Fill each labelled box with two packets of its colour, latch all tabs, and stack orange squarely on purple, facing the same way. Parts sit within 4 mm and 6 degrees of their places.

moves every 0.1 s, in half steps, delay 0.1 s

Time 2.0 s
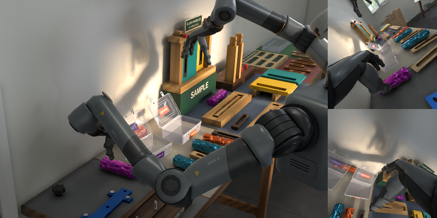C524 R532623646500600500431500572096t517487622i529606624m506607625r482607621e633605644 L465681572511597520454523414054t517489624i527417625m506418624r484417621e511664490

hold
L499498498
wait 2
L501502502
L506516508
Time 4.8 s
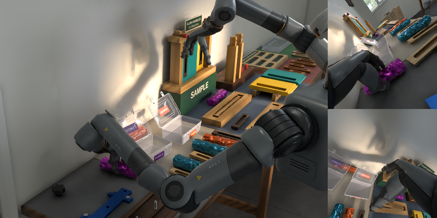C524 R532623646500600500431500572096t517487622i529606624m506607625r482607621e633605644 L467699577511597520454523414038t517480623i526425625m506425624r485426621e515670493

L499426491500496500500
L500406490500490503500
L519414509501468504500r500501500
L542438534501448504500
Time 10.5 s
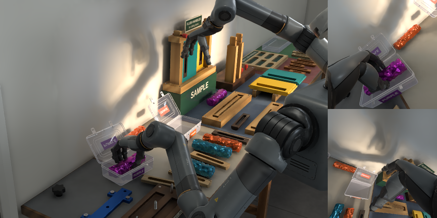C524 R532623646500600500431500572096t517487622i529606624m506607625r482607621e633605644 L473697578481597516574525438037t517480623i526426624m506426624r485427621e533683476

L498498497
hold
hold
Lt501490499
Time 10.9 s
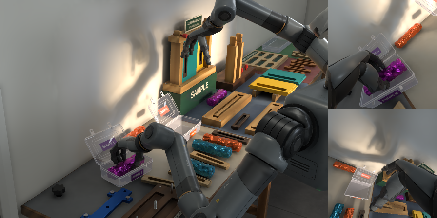C524 R532624646500600500431500572096t517487622i529606624m506607625r482607621e633605644 L472697577481597516574525438037t517480623i526426624m506426624r485427621e533683474

Lt501493499i500503500r500501500
Lt500498500i500501500m500501500
Lt500501500i500499500m500499500r500499500
Lt500501500i500499500m500498500r500498500
Lt500502500i500498500m500498500r500497500
Lt500504500i500497500m500497500r500496500
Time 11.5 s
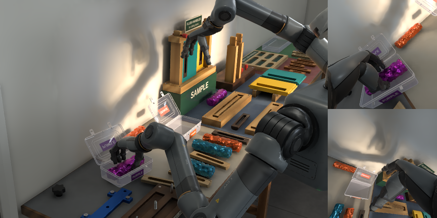C524 R532623646500600500431500572096t517487622i529606624m506607625r482607621e633605644 L472697577481597516574525438040t517481623i526425624m506425624r485426621e533683475

hold
hold
Lt500503500
hold
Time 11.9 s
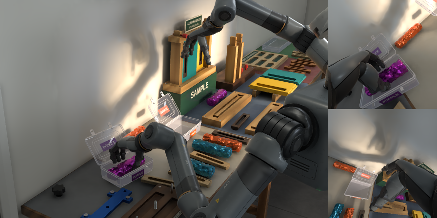C524 R532623646500600500431500572096t517487622i529606624m506607625r482607621e633605644 L472697577481597516574525438045t517484623i526422624m506422624r485423621e533683475

hold
hold
L502498499
L504490495506504508500t500501499
L503482493513506515500t500500499
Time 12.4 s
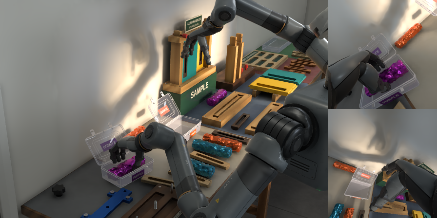C524 R532623646500600500431500572096t517487622i529606624m506607625r482607621e633605644 L472697577481597516574525438047t517486623i526422624m506422624r485422621e533683475

L494486499515504517500t500499500r500498500
L485494511513502515500
L480500517512500513500i500499500m500499500
L481502519511500512500
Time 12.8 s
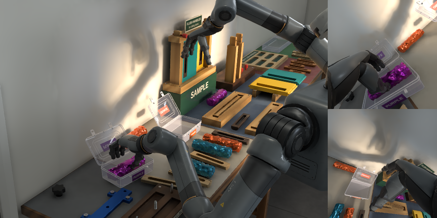C524 R532623645500600500431500572096t517487622i529606624m506607625r482607621e633605644 L471694577471592526569539439047t517486623i526422624m506422624r485421621e537684472

L489502513
L498496504
L509470491494500492500
L521444485485500483500e454466494
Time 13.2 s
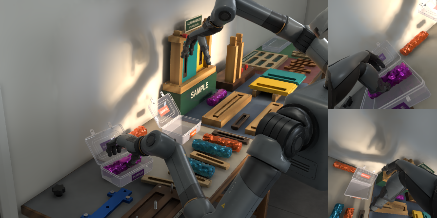C524 R532623646500600500431500572096t517487622i529606624m506607625r482607621e633605644 L468694580466589530567545441048t517486623i526421624m506421624r485421621e538686473

L538434502483496480500e444468518
L550438528485494483500
L555452562490492490500
L552470586496490498500
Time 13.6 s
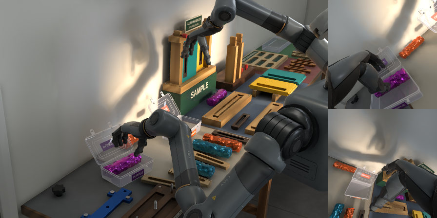C524 R532623645500600500431500572096t517487622i529606624m506607625r482607621e633605643 L476682580477595520573531439047t517485623i526421624m506421624r485421621e528681477

L537486599500488503500
L519494605501488502500
L504502608501488502500
L493508609502488503500
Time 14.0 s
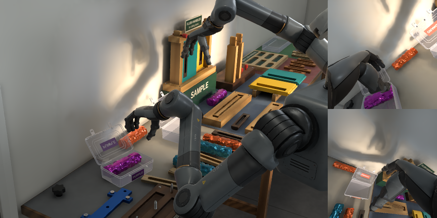C524 R532623646500600500431500572096t517487622i529606624m506607625r482607621e633605644 L484678601476596517578529445047t517485623i526421624m506421624r485421621e524680499

L483512606502488503500e497472594
L478514602502490503500
L480512584502492503500
L484512563503494500500
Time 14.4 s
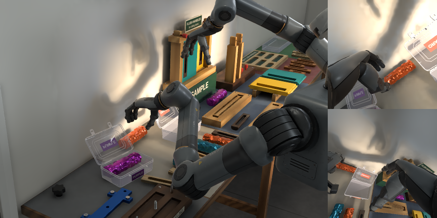C524 R532623646500600500431500572096t517487622i529606624m506607625r482607621e633605644 L481680624474595515582530452047t517485623i526421624m506421624r485421621e523675521

L489506533503496500500
hold
hold
L499500498
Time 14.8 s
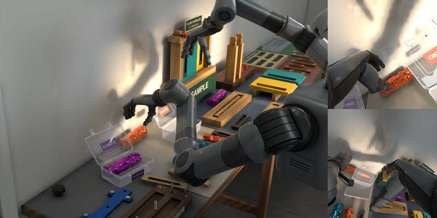C524 R532624646500600500431500572096t517487622i529606624m506607625r482607621e633605644 L479681633473595515584531455047t517485623i526421624m506421624r485421621e525672529

L498504501t500503500i500497500m500497500r500497500
L494518505t500504500i500496500m500496500
L486534508
L481546509
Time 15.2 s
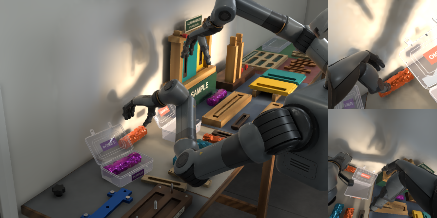C524 R532623646500600500431500572096t517487622i529606624m506607625r482607621e633605644 L478683633473595515584531455051t517487623i527419624m506419624r484419621e525672529

L483552507
L489548505
L497542502
L500536500
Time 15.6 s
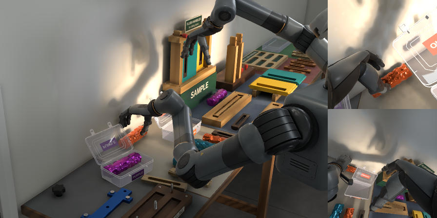C524 R532624646500600500431500572096t517487622i529606624m506607625r482607621e633605644 L475693634473595515584531455055t517489623i527417624m506417624r484418621e526673529

L500532500499500498500
L500518500
hold
hold
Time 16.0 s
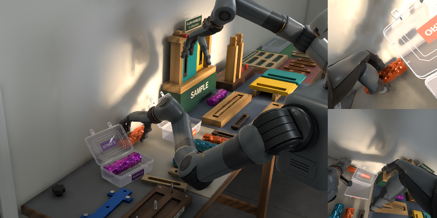C524 R532623646500600500431500572096t517487622i529606624m506607625r482607621e633605644 L475700635474595514584530455055t517489623i527417624m506417624r484418621e528674529

hold
hold
L496500501t500496500i500503500m500502500r500503500
L492500503t500490500i499508500m500508500r501508500
Lt500488500i499512500m500511500r501512500
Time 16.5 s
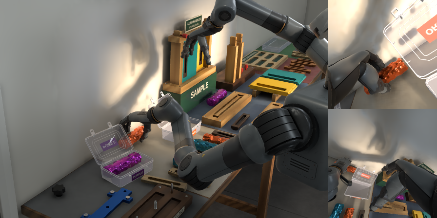C524 R532623646500600500431500572096t517487622i529606624m506607625r482607621e633605644 L475700635474595514584530455052t517488623i527419624m506418624r484419621e527674529

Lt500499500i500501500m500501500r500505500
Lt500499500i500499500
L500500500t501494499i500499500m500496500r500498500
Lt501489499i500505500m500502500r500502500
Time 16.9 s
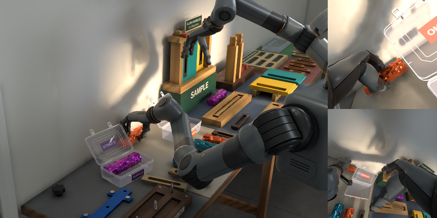C524 R532623646500600500431500572096t517487622i529606624m506607625r482607621e633605644 L474700635474595514584530455044t517483624i526423625m506423624r485426621e527674529

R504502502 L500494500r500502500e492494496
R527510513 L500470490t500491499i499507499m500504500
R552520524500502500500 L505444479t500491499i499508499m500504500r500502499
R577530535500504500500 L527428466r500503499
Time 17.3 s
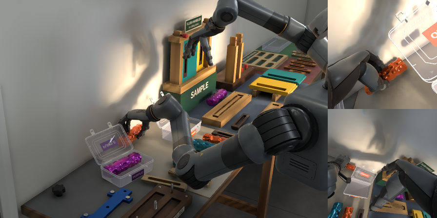C524 R535625648500600500431500572096t517487622i529606623m506607625r482607621e635606644 L474696634474595515584530455038t517479623i526424625m506424624r485426621e526673528

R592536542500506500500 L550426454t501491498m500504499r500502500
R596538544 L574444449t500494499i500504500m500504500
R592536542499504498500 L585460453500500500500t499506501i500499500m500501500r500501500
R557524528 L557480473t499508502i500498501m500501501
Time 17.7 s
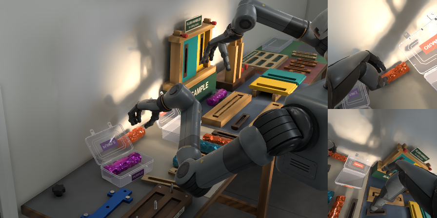C524 R554633656499600501433499574096t517487622i529606623m506607625r482607621e654609647 L486682624473595515584531455021t517468622i525433624m506429624r485428621e525676522

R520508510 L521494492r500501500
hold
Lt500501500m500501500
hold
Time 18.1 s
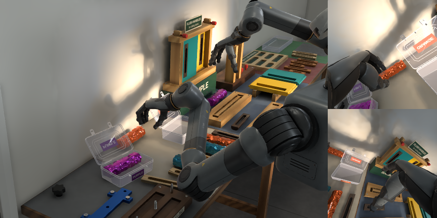C524 R559635659500600500434500575096t517487622i529606623m506607625r482607621e663610646 L490680622473595515584531455030t516477624i526430625m506429625r485429621e527678520

hold
L484500512499500498500t500503500i500497500m500497500r500497500
L462504525498502497500t500509500i501491500m500491500r499492500
L447506536496502495500t500510500i501490500m500489500r499490500
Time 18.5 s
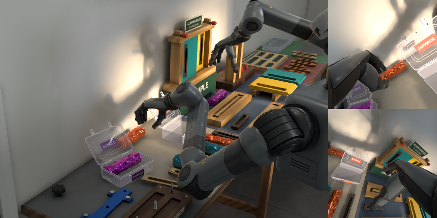C524 R560635659500600500434500575096t517487622i529606623m506607625r482607621e662610646 L488680623474596514584530454033t516478624i526429625m506429625r485428621e527678521

L442508542497502492500m500492500
L444518538498502494500
L452530530499502496500
L467542519
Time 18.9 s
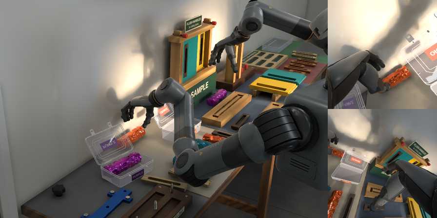C524 R559635659500600500434500575096t517487622i529606623m506607625r482607621e662610646 L477684632479597512584524452050t516487624i527420625m506419625r484419621e525672529

L481546511
L491548504
L497544502
L498540501
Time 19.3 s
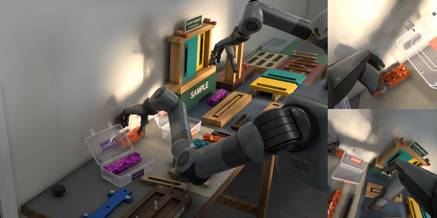C524 R559635659500600500434500575096t517487622i529606623m506607625r482607621e662610646 L473694634480597512584524452051t516487624i527420625m506419625r484419621e526672531

L500534500e501504494
L499522498
L499508498
hold
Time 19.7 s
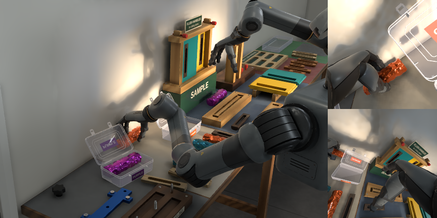C524 R559635659500600500434500575096t517487622i529606623m506607625r482607621e662610646 L473700634480597513584524452051t516487624i527420625m506419625r484419621e526673530

hold
L498500501t500496500i500503500m500503500r500503500
L496500501t500494500i499509500m500509500r501508500
Li500505500m500510500r501510500
Lt500495500i499506500m500505500r500505500
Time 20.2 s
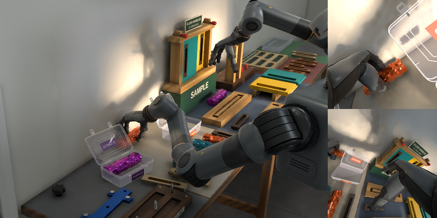C524 R559635659500600500434500575096t517487622i529606623m506607625r482607621e662610646 L472700634479597513584524452042t516483624i526425625m506424625r485424621e526673530

Lt501499500i500502500m500500499r501506500
Lt501494499i500504499m500500499r500501500
Lt501490498i500505498m500501499
R504502502 L500498500t501488499i500506499m500502500r500501500
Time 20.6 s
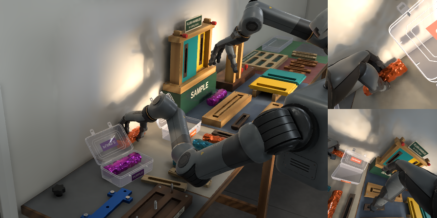C524 R559635659500600500434500575096t517487622i529606623m506607625r482607621e662610646 L472700634480597513584524452041t517484624i526427625m506426624r485428621e526672530

R523510511 L502484499t500489499m500503500
R547518520500502500500 L504468499i499507499
R570526531500504500500 L508454494m500504499r500502499
R581532537500504500500 L515446489
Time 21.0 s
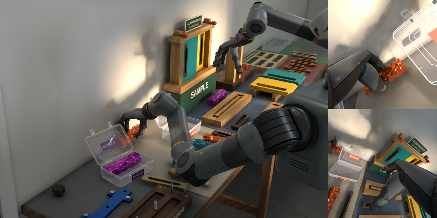C524 R566638662500600500435500576096t517487622i529606623m506607625r482607621e668610645 L473696634480597513584524452038t517482624i526427625m506427625r485427621e526672530

R585534539500504500500 L529442479m500503499
R585534539500504500500 L546446469
R585534539500504500500 L564456459
R585534539500504500500 L576466455e506524471
